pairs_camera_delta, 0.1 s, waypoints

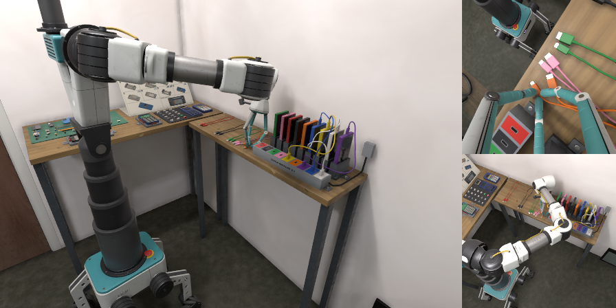R 81 -40 1132, -23 94 27, 71 -3 71, 9, tips 0 -12 200, 8 5 199, -9 5 199. Base. Camera 1358, 0 -88 -47

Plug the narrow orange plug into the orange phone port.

position x=-1 y=+2 z=-1 rotation rx=-0.2 ry=+0.0 rz=-0.1 grip=+1 thumb thumb_x=+0 thumb_y=+2 thumb_z=+0 index index_x=+1 index_y=-1 index_z=+1 middle middle_x=+0 middle_y=+0 middle_z=+0 | base forward=+0 left=+0 turn_left=+0.0
